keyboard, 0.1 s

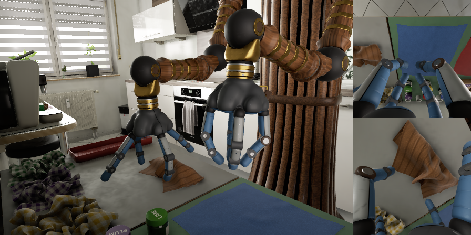R -86 296 670, 0 100 1, 60 1 -80, 126, tips 0 -73 179, 146 0 157, 0 73 179, -146 0 158. L 115 216 515, -11 99 -8, 98 10 -15, 34, tips 0 27 179, 27 0 179, 0 -27 179, -26 0 179. Base. Camera 1100, -1 22 98, 100 5 0

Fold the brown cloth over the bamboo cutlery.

R> f2
